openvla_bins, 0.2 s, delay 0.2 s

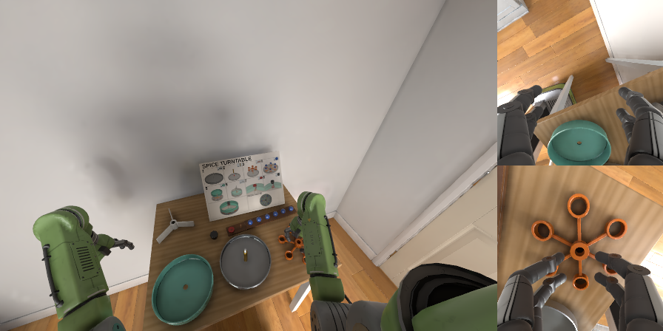R 213 330 718, 0 79 61, 70 44 -56, 45, tips 18 -31 147, 18 31 146, -18 31 146, -18 -31 146. L -474 349 578, 0 79 61, 14 -61 78, 116, tips 19 66 147, 18 -66 147, -18 -68 147, -18 68 147. Base. Camera 750, 0 -79 -61

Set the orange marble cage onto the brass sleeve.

128 132 131 128 128 128 69 128 130 128 128 127 128 128 127 128 128 129 128 128 128 128 128 128 128 227 128 128 128 128 128 128 128 128 128 128 128 128 128 128 128
